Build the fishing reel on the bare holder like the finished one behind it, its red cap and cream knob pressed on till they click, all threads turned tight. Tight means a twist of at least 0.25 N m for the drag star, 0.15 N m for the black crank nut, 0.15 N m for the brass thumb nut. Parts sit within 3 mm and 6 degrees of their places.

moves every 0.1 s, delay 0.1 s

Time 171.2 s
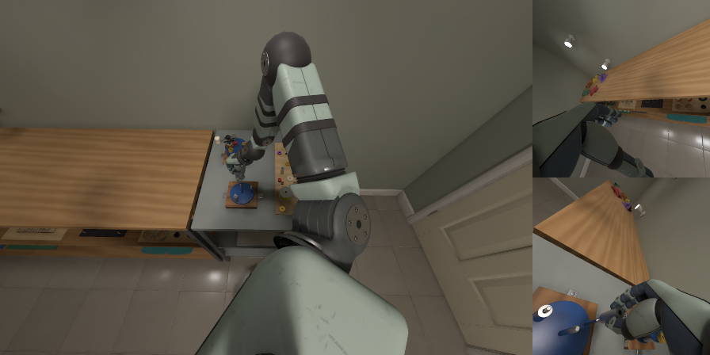C555 R465651362499600500415499552009t513527605i520549606m505547606r492535550e507538340 L364578242500600500581500442080t513510603i518411604m503411605r489410602e409530166 E446555

R502503500
R501503499
hold
hold
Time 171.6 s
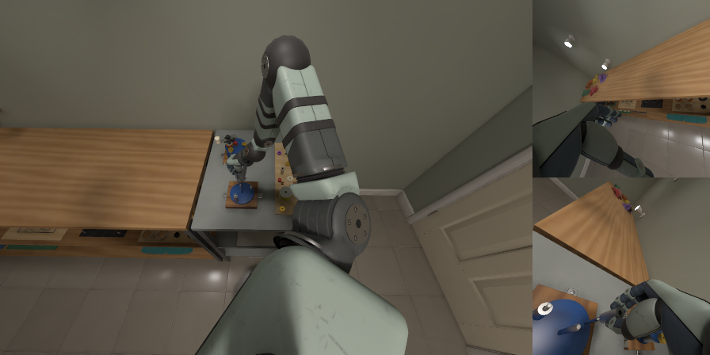C555 R465653363499600502414498551009t513527605i520549606m505547606r492535550e507539341 L364578242500600500581500442080t513510603i518411604m503411605r489410602e408530166 E446555

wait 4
R501499499501500501500
hold
R501501499
R501502500
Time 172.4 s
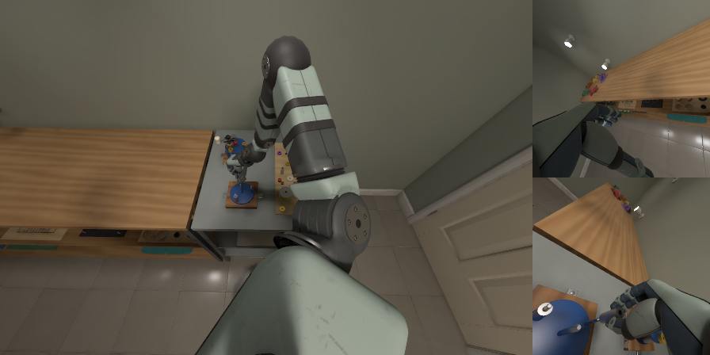C555 R465653363498600503414497551009t513527605i520549606m505547606r492535550e508540341 L364578242500600500581500442080t513510603i518411604m503411605r489410602e409530166 E446555

R501503500
R501503499
R501503499
R501503499
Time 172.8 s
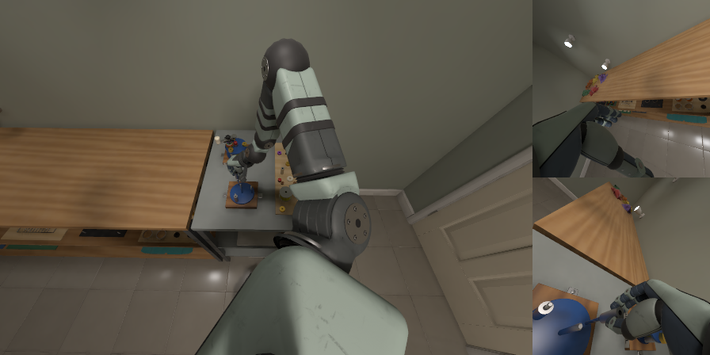C555 R465654363498600503414497551009t513527605i520549606m505547606r492535550e507541342 L364578242500600500581500442080t513510603i518411604m503411605r489410602e409530166 E446555

hold
hold
hold
R500503499
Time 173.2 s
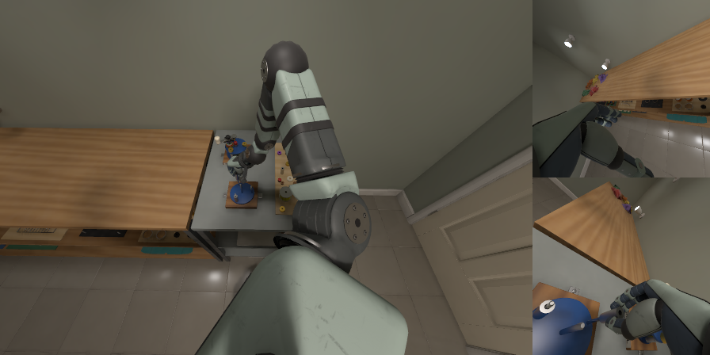C555 R466655363498600503414497551009t513527605i520549606m505547606r492535550e507542342 L364578242500600500581500442080t513510603i518411604m503411605r489410602e409530166 E446555

R500507499
R501514500
R502519500
R501522500
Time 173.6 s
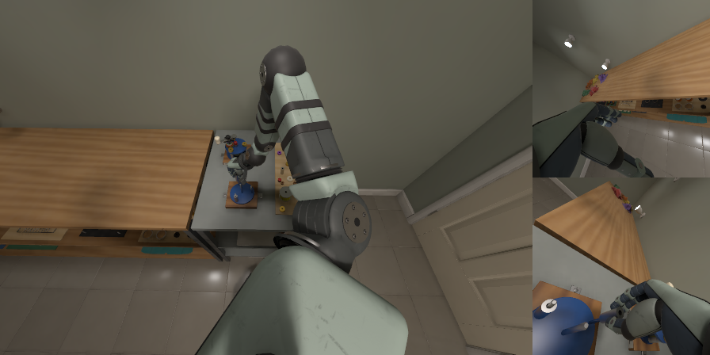C555 R465658363498600503414497551009t513527605i520549606m505547606r492535550e506545343 L364578242500600500581500442080t513510603i518411604m503411605r489410602e409530166 E446555

R501521499
R501517499
R501511499
R501505499
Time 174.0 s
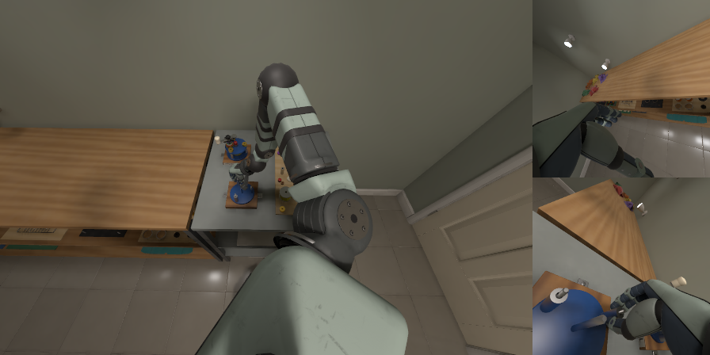C555 R465667363498600503414497551008t513527604i520549606m505547606r492535550e504553345 L364578242500600500581500442080t513510603i518411604m503411605r489410602e409530166 E446555

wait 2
Rt500503499i500498499m500498499
Rt500499500i500499500m500499500
Ri500501500m500501500
hold
Rt500499500i500501500m500502500
Ri500502500
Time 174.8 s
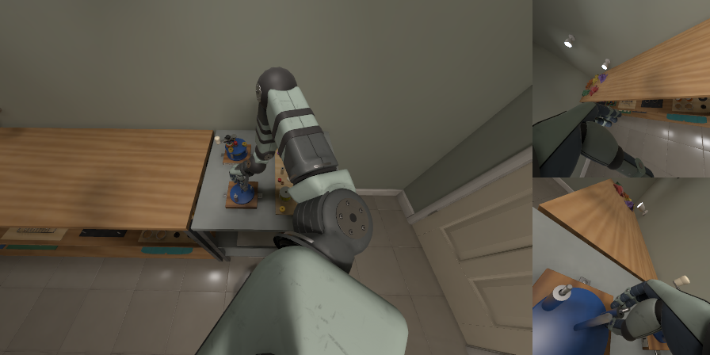C555 R465669363498600503414497551012t513525605i520551606m505549606r492535550e504554346 L364578242500600500581500442080t513510603i518411604m503411605r489410602e409530166 E446555

Rt500495500i499506500m500506500
Rt500494500i499507500m500509499r500500502
Rt500496500r500499504
Rt500499500m500504500
Rm500501500r500500503
